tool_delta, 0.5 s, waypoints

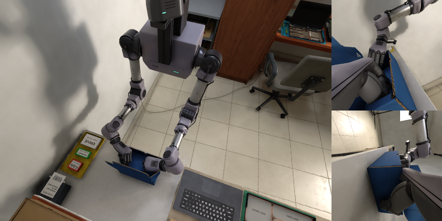R -230 1072 315, -7 67 -74, 96 -15 -23, 8, tips 15 30 125, 21 52 126, 5 54 125, -11 53 122, -30 56 109. L -92 1081 314, -32 94 8, 92 33 -20, 0, tips 21 -44 81, 20 -48 125, 5 -44 74, -11 -40 66, -27 -37 60. Base. Camera 1921, 1 84 54, 100 -1 0

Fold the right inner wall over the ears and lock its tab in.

R454472548503498502492t501515496i499494498m500497499r500499499l500500500 L429474509499500503500t500500500i500501500m500501500r500500500l500500500 B500500500
